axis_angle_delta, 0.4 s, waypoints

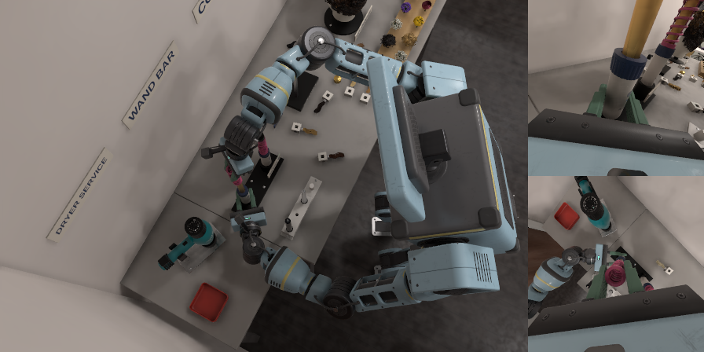R 608 -66 344, 28 17 -95, 46 -89 -2, 29. L 603 -75 88, 15 -96 -23, -99 -15 1, 33. Base. Camera 397 405 1719, 8 -31 -95, -100 3 -9

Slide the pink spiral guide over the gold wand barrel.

right position: 0.0 0.0 -6.5; rotation: 0.50 -0.78 -0.38 0.1; gripper: 2.6
left position: 0.0 0.0 0.0; rotation: 0.40 0.87 -0.30 0.3; gripper: 2.3
base: 0.0 0.0 0.0
